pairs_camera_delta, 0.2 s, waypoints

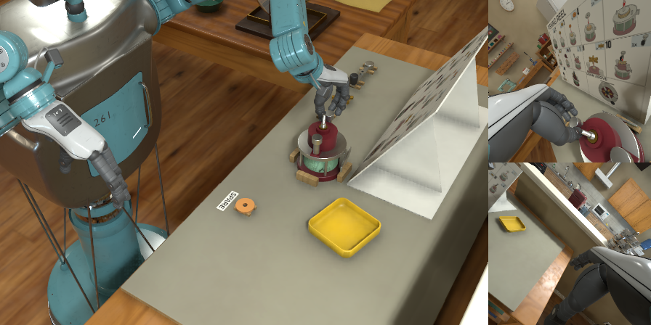R -228 28 902, 3 73 68, 83 36 -42, 96, tips 15 -12 123, 21 106 124, 4 106 125. L 184 -110 1295, 3 73 69, -75 47 -47, 22, tips 15 -28 124, 25 -64 126, 6 -65 125. Base. Camera 944, -3 -73 -68

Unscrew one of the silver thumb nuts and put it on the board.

R: position x=+0 y=-1 z=+0 rotation rx=-0.1 ry=+0.0 rz=+0.0 thumb thumb_x=+0 thumb_y=+0 thumb_z=+0 | L: position x=+0 y=-1 z=+0 rotation rx=+0.3 ry=+18.3 rz=+17.0 grip=+2 thumb thumb_x=+0 thumb_y=+1 thumb_z=+0 index index_x=-1 index_y=-2 index_z=+0 middle middle_x=+1 middle_y=-1 middle_z=+0 | base forward=+0 left=+0 turn_left=+0.0
